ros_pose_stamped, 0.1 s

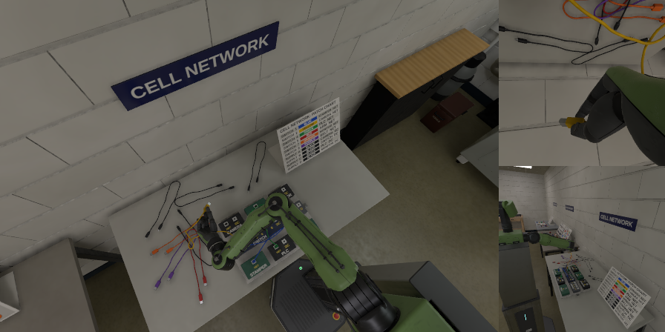R 276 -680 1136, -41 -89 21, 44 -39 -81, 2, tips 15 33 125, 16 55 126, 6 45 63, -10 43 55. Base. Camera 290 -386 2116, -26 -33 -91, -81 58 2
pose: {position: {x: 0.2757, y: -0.6803, z: 1.1363}, orientation: {x: 0.308, y: 0.547, z: -0.776, w: 0.065}}
gripper: {position: 0.0019}
thumb: {thumb_x: 0.0151, thumb_y: 0.0329, thumb_z: 0.1250}
index: {index_x: 0.0161, index_y: 0.0548, index_z: 0.1261}
middle: {middle_x: 0.0063, middle_y: 0.0448, middle_z: 0.0630}
ring: {ring_x: -0.0101, ring_y: 0.0433, ring_z: 0.0554}
base: {forward: 0.0000, left: 0.0000, turn_left: 0.000}

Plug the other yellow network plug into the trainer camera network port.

pose: {position: {x: 0.2648, y: -0.6772, z: 1.1292}, orientation: {x: 0.380, y: 0.525, z: -0.760, w: 0.045}}
gripper: {position: 0.0002}
thumb: {thumb_x: 0.0169, thumb_y: 0.0455, thumb_z: 0.1216}
index: {index_x: 0.0189, index_y: 0.0420, index_z: 0.1214}
middle: {middle_x: 0.0063, middle_y: 0.0445, middle_z: 0.0630}
ring: {ring_x: -0.0100, ring_y: 0.0428, ring_z: 0.0558}
base: {forward: 0.0000, left: 0.0000, turn_left: 0.001}
